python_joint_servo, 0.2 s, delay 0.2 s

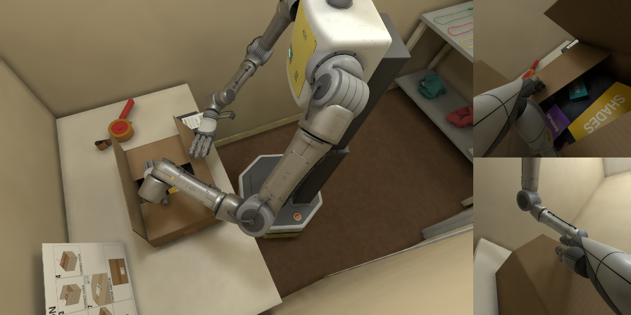R joints 12 22 -54 109 68 -21 -45, 434 121 942, 19 68 -71, 19 69 70, 40, tips 30 103 102, 29 154 105, 4 166 110, -19 156 105. L joints 27 37 -36 87 69 -59 -42, 617 214 879, 0 0 -100, -36 93 0, 104, tips 6 39 114, 25 -142 111, 6 -143 112, -12 -143 108. Torso joints 914. Base. Camera 365 669 1886, -5 -49 -87, -100 6 2
right.servo_j([0.205, 0.392, -0.937, 1.901, 1.178, -0.365, -0.791])
right.gripper.move(0.040)
right.move_thumb(0.030, 0.103, 0.102)
right.move_index(0.029, 0.154, 0.105)
right.move_middle(0.004, 0.166, 0.110)
right.move_ring(-0.019, 0.156, 0.105)
left.servo_j([0.478, 0.643, -0.634, 1.520, 1.208, -1.035, -0.728])
left.gripper.move(0.104)
left.move_thumb(0.006, 0.039, 0.114)
left.move_index(0.025, -0.142, 0.111)
left.move_middle(0.006, -0.143, 0.112)
left.move_ring(-0.012, -0.143, 0.108)
torso.move(0.914)
base.move(0.000, 0.000, 0.000)

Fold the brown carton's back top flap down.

right.servo_j([0.235, 0.297, -0.874, 1.832, 0.886, -0.624, -0.553])
right.move_thumb(0.030, 0.104, 0.101)
right.move_index(0.029, 0.155, 0.105)
right.move_middle(0.004, 0.165, 0.111)
right.move_ring(-0.020, 0.156, 0.105)
left.servo_j([0.478, 0.641, -0.633, 1.512, 1.213, -1.033, -0.734])
left.move_thumb(0.006, 0.038, 0.115)
left.move_index(0.025, -0.142, 0.112)
left.move_middle(0.006, -0.142, 0.113)
left.move_ring(-0.012, -0.143, 0.109)
